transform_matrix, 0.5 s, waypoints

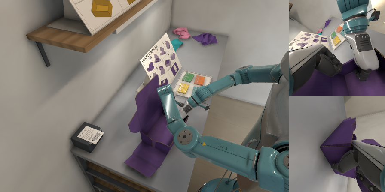R 507 -105 804, 58 -8 -81, 12 99 -2, 8, tips 13 32 123, 22 52 126, 4 58 124. L 545 -113 879, 4 -2 -100, -17 98 -3, 0, tips 12 -34 123, 21 -41 122, 5 -44 122. Base. Camera 279 606 1667, 38 -62 -68, -86 -50 -2
right matrix: -0.808 0.117 0.577 0.507 0.085 0.993 -0.082 -0.105 -0.583 -0.017 -0.812 0.804; gripper: 0.008; thumb: 0.013 0.032 0.123; index: 0.022 0.052 0.126; middle: 0.004 0.058 0.124
left matrix: -0.984 -0.171 0.044 0.545 -0.172 0.985 -0.021 -0.113 -0.040 -0.028 -0.999 0.879; gripper: 0.000; thumb: 0.012 -0.034 0.123; index: 0.021 -0.041 0.122; middle: 0.005 -0.044 0.122
base: 0.000 0.000 0.000

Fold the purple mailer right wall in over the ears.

right matrix: -0.806 0.143 0.574 0.512 0.099 0.989 -0.107 -0.114 -0.583 -0.030 -0.812 0.796; gripper: 0.000; thumb: 0.015 0.041 0.120; index: 0.020 0.042 0.122
left matrix: -0.985 -0.169 0.035 0.544 -0.169 0.986 0.000 -0.106 -0.034 -0.006 -0.999 0.853; thumb: 0.012 -0.037 0.122; index: 0.025 -0.053 0.125; middle: 0.004 -0.047 0.125
